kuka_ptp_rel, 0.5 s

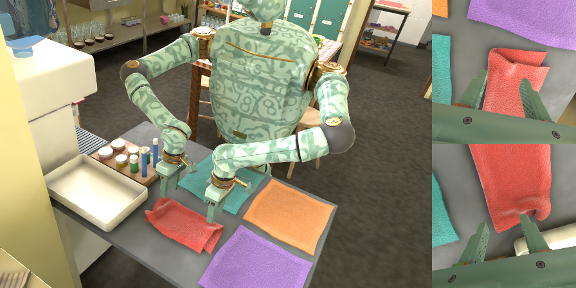R joints 89 22 -101 92 96 -87 11, 515 -75 73, 14 1 -99, 99 -1 14, 47. L joints 98 23 -113 94 -122 76 -37, 516 101 73, 13 0 -99, 99 0 13, 49. Torso joints 280. Base. Camera 1133 364 816, -74 -35 -58, -49 86 11

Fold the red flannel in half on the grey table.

R: PTP_REL {A1 -1.53, A2 0.14, A3 0.09, A4 -1.36, A5 -0.91, A6 1.32, A7 -1.77}
R: GRIP(44.4)
L: PTP_REL {A1 -1.52, A2 -0.81, A3 -0.31, A4 -1.02, A5 -0.87, A6 -0.95, A7 0.81}
L: GRIP(46.2)
